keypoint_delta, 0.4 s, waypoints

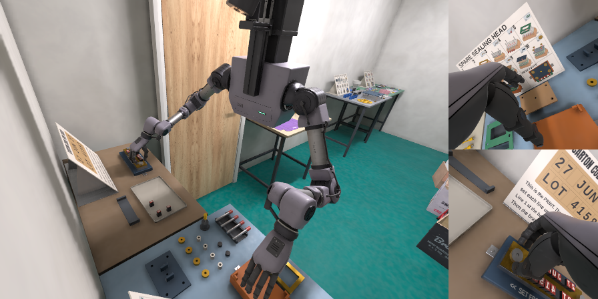R -429 720 1028, 0 100 1, -74 1 -67, 37, tips 15 21 124, 23 72 125, 5 73 125, -11 40 66, -27 38 60. L 148 596 344, 0 100 0, 69 0 72, 96, tips 15 12 123, 26 -105 124, 5 -106 125, -16 -106 122, -40 -102 103. Base. Camera 795, 4 51 86, 100 -8 0

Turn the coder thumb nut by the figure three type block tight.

R500505500471501510526500486t500500500i500499500m500500500r500500500l500500500 L500500500 B499500500
